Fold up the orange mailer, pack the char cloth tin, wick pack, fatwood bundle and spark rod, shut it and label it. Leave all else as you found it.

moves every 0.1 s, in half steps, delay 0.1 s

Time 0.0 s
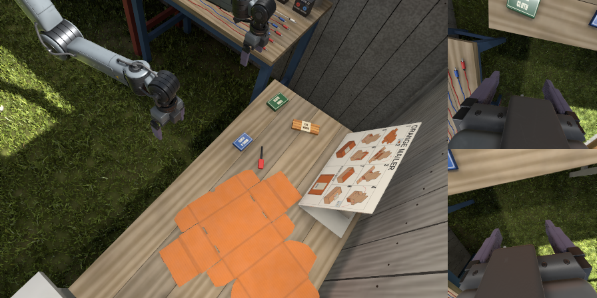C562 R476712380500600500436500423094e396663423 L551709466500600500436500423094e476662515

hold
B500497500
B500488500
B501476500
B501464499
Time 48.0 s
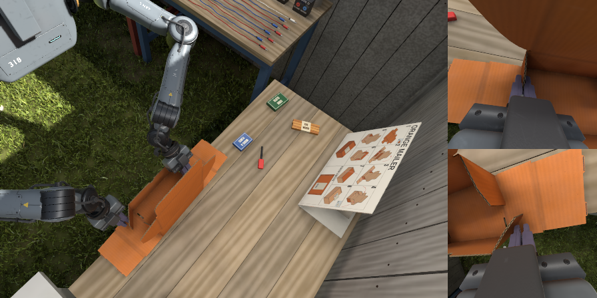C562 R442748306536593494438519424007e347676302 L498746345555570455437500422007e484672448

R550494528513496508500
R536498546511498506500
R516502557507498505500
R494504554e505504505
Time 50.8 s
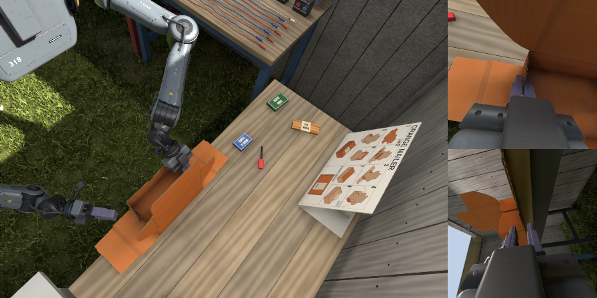C562 R432754313599500487500600500023e305705321 L498746346555570454436499423006e484671448

R493504505
hold
hold
hold
R518500489
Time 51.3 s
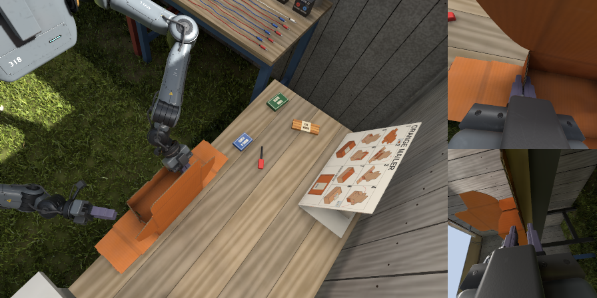C562 R431754313599500487500600500023e304705322 L498746346555570454436499423006e484671448

R536500475 L497512506
R541500472
R530502476500500500477 L497510506
R514500488
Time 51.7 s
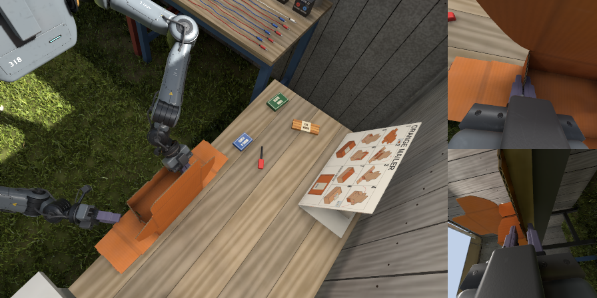C562 R438754309599500487500600500023e309707321 L498746346555570454436499423006e484671448

hold
R498502502
hold
R498502502
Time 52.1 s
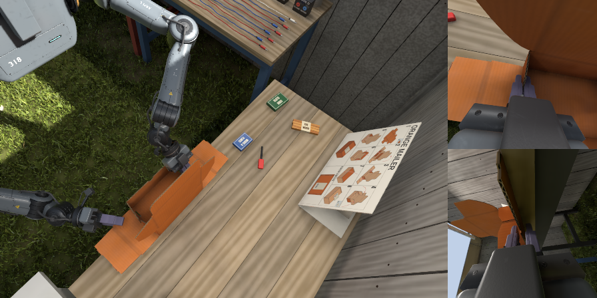C562 R440754307599500487500600500010e311707321 L498746346555570454436499423006e484671448

R498500502497500504500
R499492504482500515500e494472475
R499484504465500529500
R503478507458500536500
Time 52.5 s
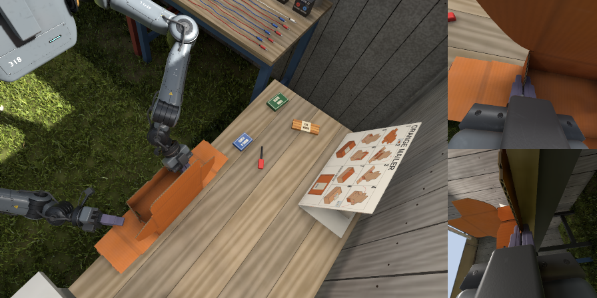C562 R440754307599504487495600493006e310705319 L498746346555570454436499423006e484671449

R505480509458500536500 L497510506
R506482513456500538500
R508484515456500540500
R509486518456500540500e517476478
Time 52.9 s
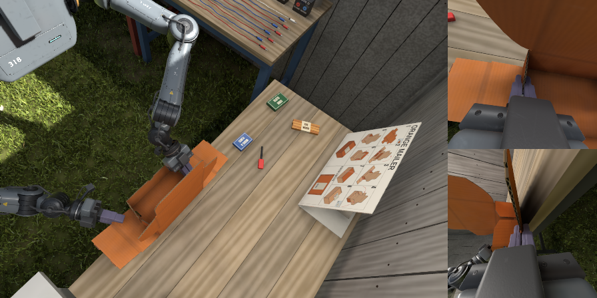C562 R440748307595525481470588463006e308695312 L498746346554570453436499423007e484671449

R511488518456498538500e527484482
R513488518458498536500e532494489
R513490520458500536500e539500494
R513492520456500536500
